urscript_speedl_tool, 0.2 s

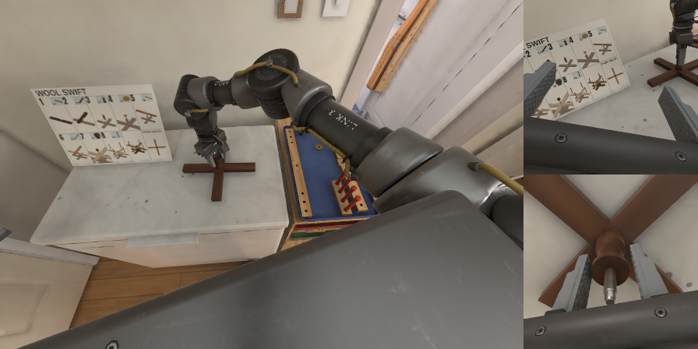R -177 566 438, 0 100 0, -52 0 -85, 41. L -570 342 117, 35 8 93, 84 41 -35, 110. Base. Head -19 57. Camera 1486, 0 84 55, 100 0 0

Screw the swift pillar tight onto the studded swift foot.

speedl(in_tool([0.003, 0.000, -0.001, 0.02, 0.00, -2.22]), a=5) # right
rq_move(143) # right
speedl(in_tool([0.000, 0.000, 0.000, 0.00, 0.00, 0.00]), a=5) # left
rq_move(0) # left
set_base([0.000, 0.000, 0.00])
set_head([0.00, 0.00])
